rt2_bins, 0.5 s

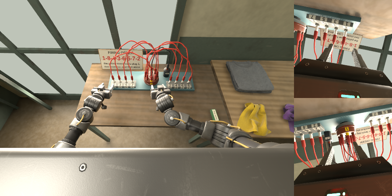R 581 -69 159, 86 10 -51, -11 99 0, 60. L 610 266 132, 89 -13 -43, 14 99 0, 60. Base. Head 0 60. Camera 117 0 817, 50 0 -87, 0 -100 0

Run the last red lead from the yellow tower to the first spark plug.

0 91 103 141 128 128 128 115 91 128 141 128 128 128 115 128 128 128 128 128
